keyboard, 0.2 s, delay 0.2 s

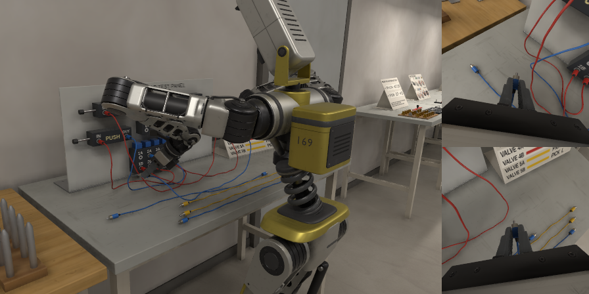R 111 364 1459, 2 84 54, 93 -21 30, 13. L -239 416 1148, -70 70 14, 21 1 98, 12. Base. Camera 526, 1 27 96, 100 -2 0

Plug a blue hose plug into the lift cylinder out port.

R> a17 r14 s4 i1 q7 l2 x13 L> d6 r3 w24 e8 x12
